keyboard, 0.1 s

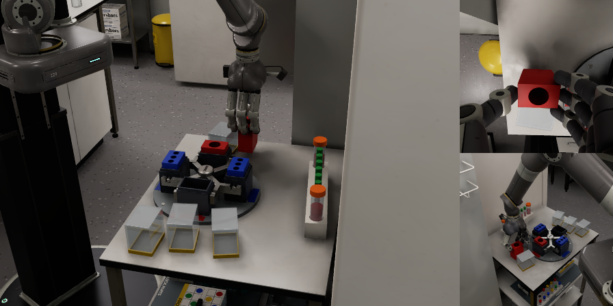R 33 687 1381, 0 100 0, -27 0 -96, 58, tips 0 -38 175, 30 34 177, 0 43 178, -30 35 177. Base. Camera 1637, -1 50 87, 100 2 0

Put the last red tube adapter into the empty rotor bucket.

> a8 r19 s15 q6 x15
